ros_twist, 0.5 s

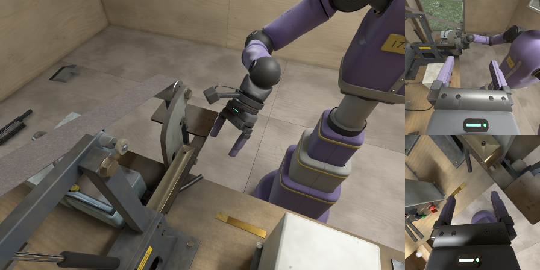R 388 -334 218, 55 -27 -79, -57 -81 -12, 68. L 349 121 548, -15 -98 -15, -99 16 -4, 68. Camera 705 -243 649, -57 -26 -78, -39 92 -3

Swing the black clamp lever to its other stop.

right_twist: {linear: {x: 0.144, y: -0.013, z: -0.102}, angular: {x: -0.23, y: 0.09, z: -0.41}}
right_gripper: {position: 0.068}
left_twist: {linear: {x: 0.001, y: 0.002, z: 0.000}, angular: {x: 0.00, y: 0.00, z: 0.00}}
left_gripper: {position: 0.068}
